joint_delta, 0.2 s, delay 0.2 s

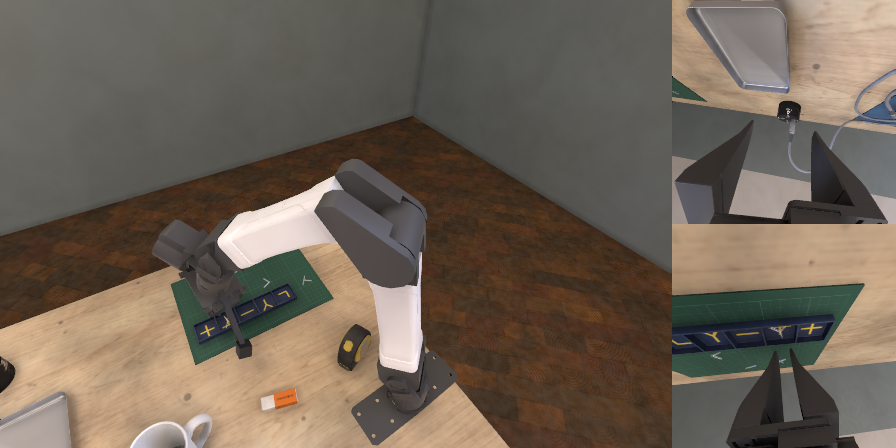R joints 37 9 115 28 106 27, 377 -93 43, 52 6 -85, -11 99 0, 16. L joints -16 -34 134 41 69 -22, 307 325 129, 66 -18 -73, 24 97 -2, 75. Camera -91 -47 652, 61 -41 -67, -56 -83 0

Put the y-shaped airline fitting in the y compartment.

R502518528455500502500
